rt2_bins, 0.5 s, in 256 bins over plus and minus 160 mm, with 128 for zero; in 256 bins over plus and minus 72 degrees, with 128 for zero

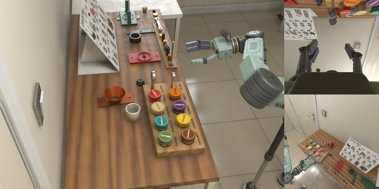R 560 -351 1058, 93 -30 -20, 30 95 -2, 80. Base. Camera 1145 501 1817, -29 -66 -70, -92 39 1

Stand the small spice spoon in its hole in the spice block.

1 128 128 128 128 128 128 84 128 128 128
